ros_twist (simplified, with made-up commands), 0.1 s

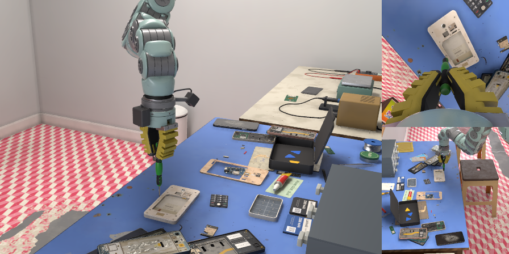R 429 -319 125, 1 0 -100, 94 -35 1, 7. Camera 824 -1044 472, -38 86 -33, 91 41 3

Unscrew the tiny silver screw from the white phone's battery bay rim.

twist: {linear: {x: 0.005, y: -0.008, z: -0.004}, angular: {x: 0.04, y: -0.04, z: -2.05}}
gripper: {position: 0.001}
